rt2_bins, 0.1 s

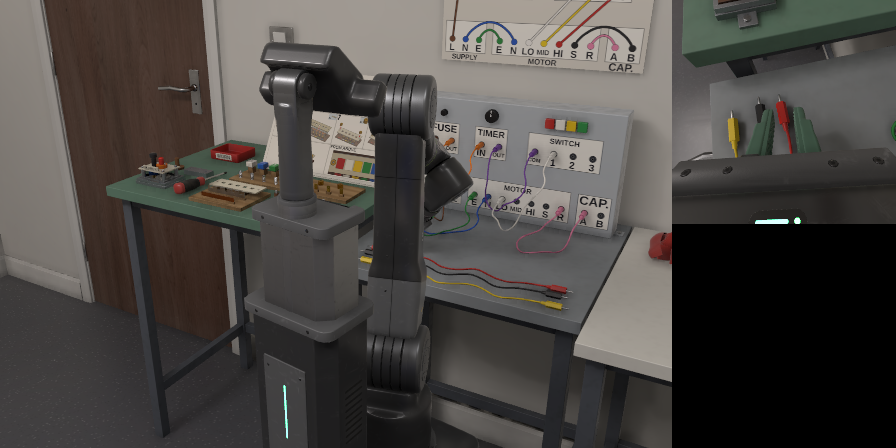R 399 250 46, 0 70 -71, 100 0 0, 21. Base. Camera -795 -580 671, 71 59 -38, 63 -78 -2

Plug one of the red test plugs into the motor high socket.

0 128 130 125 128 128 133 206 128 128 128
